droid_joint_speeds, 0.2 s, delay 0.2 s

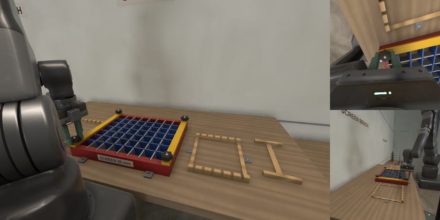R joints -50 28 125 0 27 -30, 290 175 62, 0 0 -100, 99 -16 0, 32. Torso joints 495. Base. Camera -61 -279 345, 88 30 -36, 31 -95 -2

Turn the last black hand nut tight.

[0.00, 0.00, -0.01, 0.00, 0.01, 2.23, 1.00, 0.000, 0.000, 0.000, 0.00]
